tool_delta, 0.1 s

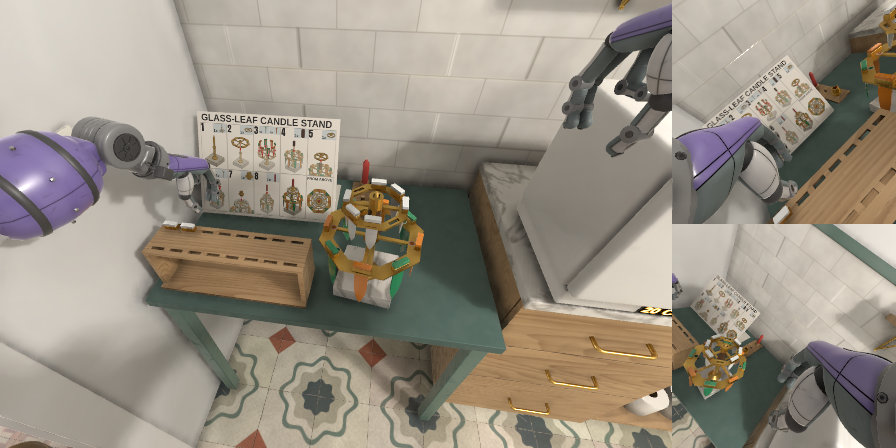R 279 157 299, 0 100 0, -10 0 99, 41, tips 15 19 124, 23 75 125, 7 75 126, -10 40 66. L -285 432 496, 1 100 -1, -36 0 -93, 27, tips 15 -26 124, 24 -68 126, 7 -68 126, -10 -40 66. Base. Camera 1400, 0 71 70, 100 0 0

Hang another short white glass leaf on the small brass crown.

R500500500t500499500i500500500m500500500r500500500 L459510518500499484500t500500500i500500500m500500500r500500500
